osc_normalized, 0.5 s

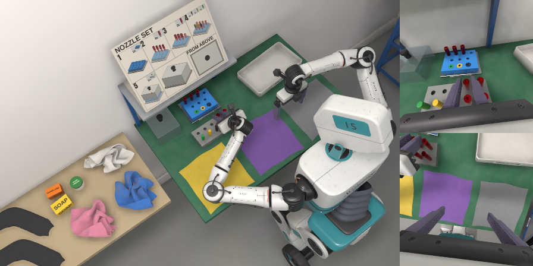R 371 -24 175, 0 0 -100, 0 -100 0, 128. L 594 206 68, 76 0 -65, 0 -100 0, 28. Base. Camera -244 720 1763, 42 -20 -88, -58 -81 -9

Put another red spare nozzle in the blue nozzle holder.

[0.000, 0.000, 0.000, 0.000, 0.000, 0.000, -1.00, 0.000, 0.001, -0.051, 0.000, 0.000, 0.000, 0.68, 0.000, 0.000, 0.000]
